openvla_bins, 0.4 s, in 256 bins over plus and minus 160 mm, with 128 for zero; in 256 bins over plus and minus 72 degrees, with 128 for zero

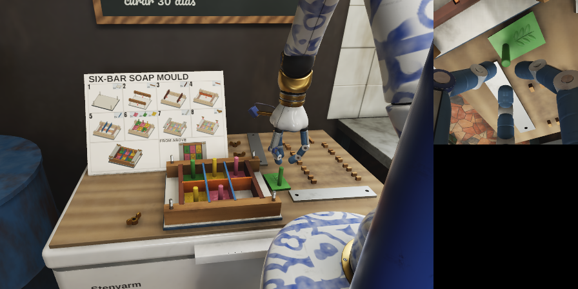R 177 33 752, -1 89 46, 76 -30 58, 23, tips 0 -20 146, 17 10 146, -17 10 146. Base. Camera 1336, 1 -89 -46

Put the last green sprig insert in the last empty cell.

127 148 139 128 128 128 32 128 130 128 126 127 128 130 127 128 128 128 128
